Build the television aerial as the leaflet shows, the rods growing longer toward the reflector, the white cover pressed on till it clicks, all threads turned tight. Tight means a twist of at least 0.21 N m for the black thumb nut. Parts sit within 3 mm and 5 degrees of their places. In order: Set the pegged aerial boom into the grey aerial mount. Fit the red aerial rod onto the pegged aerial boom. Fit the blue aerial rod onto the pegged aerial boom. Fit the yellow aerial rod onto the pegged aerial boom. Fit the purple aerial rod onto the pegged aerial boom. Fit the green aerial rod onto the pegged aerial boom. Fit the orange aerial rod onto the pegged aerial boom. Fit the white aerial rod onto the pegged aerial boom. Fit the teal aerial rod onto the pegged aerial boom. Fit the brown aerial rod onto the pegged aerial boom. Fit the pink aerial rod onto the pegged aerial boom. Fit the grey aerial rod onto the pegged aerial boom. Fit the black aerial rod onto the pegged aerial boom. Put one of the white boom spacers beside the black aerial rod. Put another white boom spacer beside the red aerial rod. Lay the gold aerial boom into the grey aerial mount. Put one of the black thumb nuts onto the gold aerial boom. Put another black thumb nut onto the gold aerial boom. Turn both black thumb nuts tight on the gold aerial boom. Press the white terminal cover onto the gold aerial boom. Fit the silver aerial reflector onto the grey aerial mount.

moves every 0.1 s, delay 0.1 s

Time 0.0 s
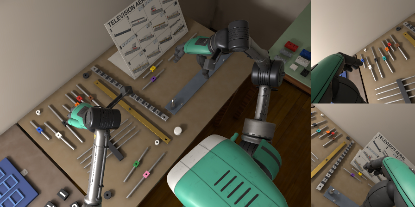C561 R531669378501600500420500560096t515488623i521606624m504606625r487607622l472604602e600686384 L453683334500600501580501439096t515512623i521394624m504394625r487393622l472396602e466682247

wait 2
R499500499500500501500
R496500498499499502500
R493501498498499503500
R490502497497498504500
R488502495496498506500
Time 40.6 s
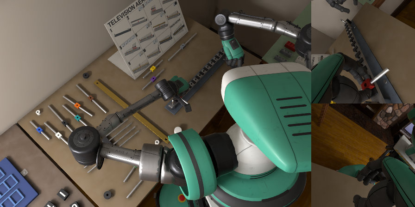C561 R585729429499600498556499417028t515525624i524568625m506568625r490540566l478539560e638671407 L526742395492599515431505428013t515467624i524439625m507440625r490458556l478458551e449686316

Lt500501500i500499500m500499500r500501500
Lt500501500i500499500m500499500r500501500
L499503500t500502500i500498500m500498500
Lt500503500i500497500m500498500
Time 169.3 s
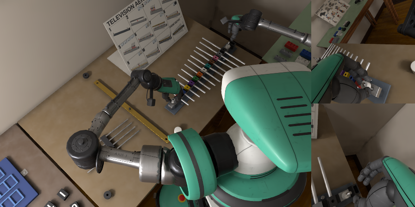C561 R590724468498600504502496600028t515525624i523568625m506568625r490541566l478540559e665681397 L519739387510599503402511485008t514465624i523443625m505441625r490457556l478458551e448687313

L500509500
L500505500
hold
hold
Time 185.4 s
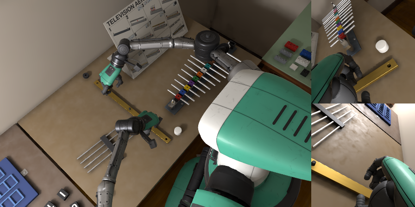C561 R451748406498600499430498429019t517523607i517570608m506544574r490541566l479539560e551694422 L497750357500600500433500426017t517477606i517432607m506456573r490460565l479461559e467688258

R487510504501497500500 L506508510
R492508502 L505506507i500499501
R496504501 L502503503
R499501500
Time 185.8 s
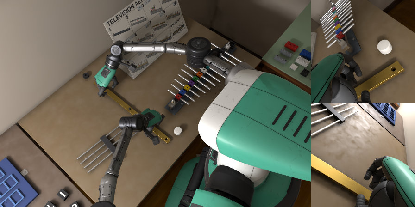C561 R446752407498600500433499426019t517523607i517570608m506544574r490541566l479539560e543696415 L499753361500600500433500425018t517476606i517430607m506456574r490460566l478461560e467690263

hold
hold
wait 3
R500499501
hold
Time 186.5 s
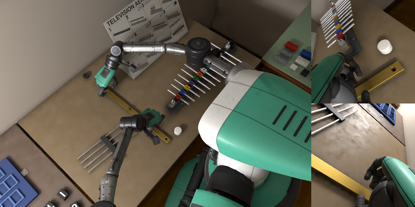C561 R446752407498600500433499426019t517523607i517570608m506544574r490541566l479539560e543696415 L499753361499600501433500425019t517476606i517429608m506456574r490460566l478461560e467690263

hold
hold
R499507499 L501507500500499500500
R498514499500499500500 L501515500
R498518499 L501518500
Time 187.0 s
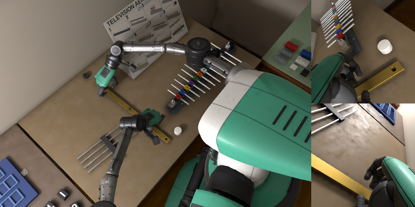C561 R446753407498600500433499426019t517523607i517570608m506544574r490541566l479539560e542697415 L499754361499600501434500425019t517476606i517429608m506456574r490460566l478461560e467690263

R499516499 L500515500
R500510500 L500509500e501503502
Le500499501
hold
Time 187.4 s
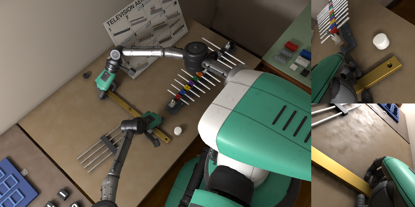C561 R445759407498600500434499425019t517523606i517570607m506544574r490541566l479539560e541699412 L500760361500600501434500425018t517476606i517430607m506456574r490460566l478461560e467693264

hold
Li499499501
Rt501505500i501495501 Lt501495500i500504501
Ri501490501 Lt501490500
Ri500495501 Lt500493501i500504501
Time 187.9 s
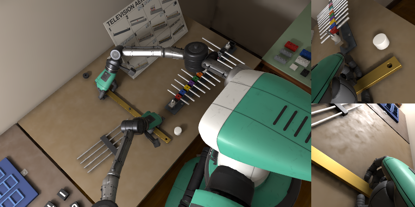C561 R445759407498600500434499425018t517524607i517570607m506544574r490541566l479539560e541700412 L500760361500600501434501425017t517476606i517431607m506456574r490460566l478461560e467693264

Rt500502500i500495500 Lt500499500i500504500
Rt500497500i500499500 Lt500505500i501505501
Rt500501498i501495498m500500499r500500499l500500499 Lt500503499i500502499
Rt500506497i501492496m500500497r500500497l500500497 Lt500497498i501504498m500500497r500500498l501499498
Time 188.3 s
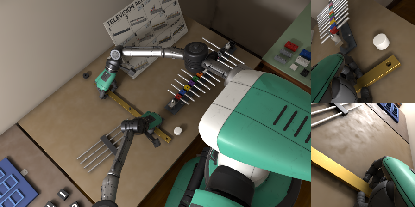C561 R445759407498600500434499425011t517527607i518563608m506544574r490541566l479539560e541700412 L500760361500600501434501425010t517471606i518435607m506456574r490460566l478461560e467693264

Rt501510496i502490495l501500497 Lt500491496i501507496r500500497
R501498500m500500497r500500497 L500499499t501489496i502510496m500500497l501500497
R500494499t501510496i502488495m500500497r500500497l501501498 L500494500i502511496m500500497r500500497l501500497
R500488496m500500497l501500498 L499488497t501490496m500500497r500500497
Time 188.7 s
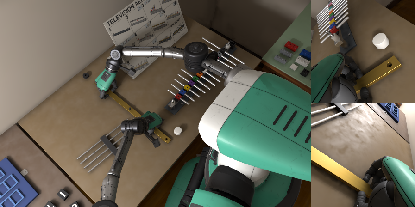C561 R445759407498600500434499425009t518529606i518562607m506544571r490540563l479539557e541700413 L500760361500600501434500425009t517470605i518437606m506456571r490460564l479460558e467693264

R499482492m500500497r500500497l500500498 L499482493t501489496m500500497r500500497l500500498
R500479482m500500497r500500497l500500498e505489507 L499480482t501489495m500500497r500500497l500500498
R500479470500501500500e506488508 L499479468500501500500m500500497l500500498
R504480466500505500500m500500497r500501497l500501498 L495480458500505500500m500500497r500499497l500499498
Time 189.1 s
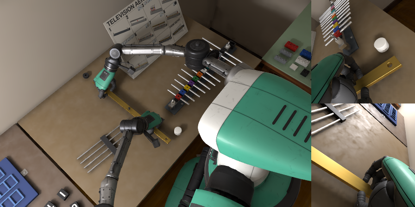C561 R445754405498600500434499425008t517529607i518562608m506544568r490540560l479540555e542697414 L499755359499600501434500425008t518470606i518437607m506456568r490460561l479460555e467690260

R510481472500511500500 L491480454500511499500e505493459
R517480482500517500500 L486481454499517499500m500499497l500499498e506493464
R523481489500522500500t501508495i502488494m500501498r500501499l500501499 L482480457499522500500r500499498e506493471
R529480492499525499500 L477480459499525500500e505495478
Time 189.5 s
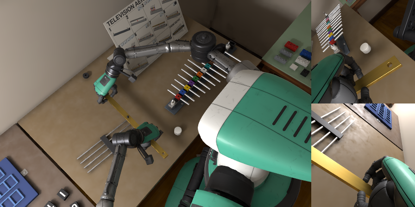C561 R449745393498600501424499435008t517529607i518562608m506544564r490541557l479541552e549692420 L496746340500600501425501434008t518470606i518437607m506456564r490459558l479459552e469687244

R532478492499527499500i502489494m500501499r499501499l500501499 L473478461499527500500e504495485
R534477488499528500500r499501499 L472477462499528500500r499498499l500499499e503494490
R535477483499528500500 L471477463499529500500e502492494
R533479476499524500500 L475479462499525499500e503492491
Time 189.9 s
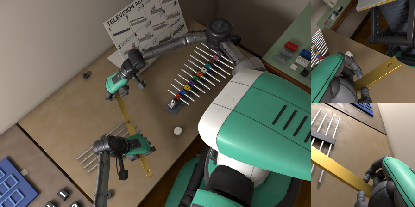C561 R461737389498600500406498466009t517529607i518562608m506545563r490542556l478542551e564684428 L486738324499600501406499465009t518470606i518437607m506455563r490458556l478459551e471685236

R526482468500518499500 L482482460499519499500e506493484
R518489466500512499500 L491489463499512500500
R509495470 L497496470
R503500480 L501500481
